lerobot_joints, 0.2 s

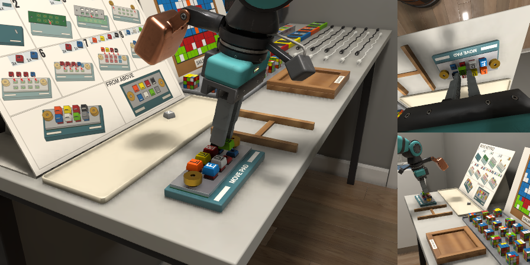R joints -56 -1 112 -7 59 32, 421 488 65, 19 9 -98, -44 90 0, 15. Camera 20 819 293, 74 -54 -40, -59 -81 -1
{"j1.pos": -55.7, "j2.pos": -1.1, "j3.pos": 111.6, "j4.pos": -6.9, "j5.pos": 59.0, "j6.pos": 32.3, "grip.pos": 14}

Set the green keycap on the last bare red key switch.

{"j1.pos": -55.8, "j2.pos": -1.0, "j3.pos": 111.9, "j4.pos": -6.9, "j5.pos": 58.6, "j6.pos": 32.4, "grip.pos": 12}
